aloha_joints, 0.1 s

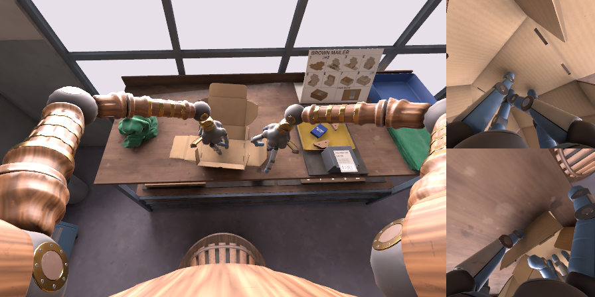R joints 51 80 -126 98 81 -45 -34, 617 -238 42, 2 24 -97, 10 97 24, 17, tips 0 -2 180, 125 0 171, 0 34 132, -125 0 171. L joints 26 74 -119 86 81 -48 -32, 650 0 31, 0 -25 -97, 12 96 -25, 0, tips 0 -27 161, 32 -3 190, -1 -35 190, -38 0 191. Torso joints 479. Base. Head -2 59. Camera 106 -4 908, 52 -1 -86, -3 -100 0
[0.446, 1.294, -2.071, 1.504, 1.410, -0.835, -0.556, 0.00, 0.000, -0.027, 0.161, 0.032, -0.003, 0.190, -0.001, -0.035, 0.190, -0.038, 0.000, 0.191, 0.896, 1.395, -2.194, 1.712, 1.422, -0.787, -0.601, 0.09, 0.000, -0.002, 0.180, 0.125, 0.000, 0.171, 0.000, 0.034, 0.132, -0.125, 0.000, 0.171, 0.479, 0.000, 0.000, 0.000, -0.031, 1.023]

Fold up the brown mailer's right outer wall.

[0.442, 1.290, -2.071, 1.496, 1.420, -0.841, -0.565, 0.00, 0.000, -0.028, 0.160, 0.037, -0.004, 0.190, -0.001, -0.032, 0.190, -0.037, -0.002, 0.191, 0.898, 1.396, -2.194, 1.715, 1.421, -0.785, -0.600, 0.08, 0.000, 0.000, 0.179, 0.125, 0.000, 0.171, 0.000, 0.035, 0.133, -0.125, 0.000, 0.171, 0.480, 0.000, 0.000, 0.000, -0.031, 1.023]
